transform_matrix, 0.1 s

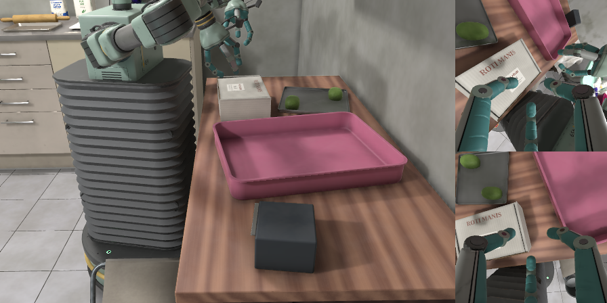R 413 -113 995, 44 12 -89, -45 -83 -33, 61, tips 0 -38 147, 34 19 147, -33 19 147. L 398 99 1039, 15 -68 -72, 16 -70 69, 50, tips 0 33 147, 29 -16 147, -29 -17 147. Base. Camera 635 -1326 1347, -17 87 -46, 98 18 -2
right matrix: 0.780 -0.446 0.439 0.413 -0.542 -0.832 0.119 -0.113 0.312 -0.331 -0.890 0.995; gripper: 0.061; thumb: 0.000 -0.038 0.147; index: 0.034 0.019 0.147; middle: -0.033 0.019 0.147
left matrix: 0.977 0.155 0.149 0.398 0.215 -0.703 -0.677 0.099 0.000 0.694 -0.720 1.039; gripper: 0.050; thumb: 0.000 0.033 0.147; index: 0.029 -0.016 0.147; middle: -0.029 -0.017 0.147
base: 0.000 0.000 0.000

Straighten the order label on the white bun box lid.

done
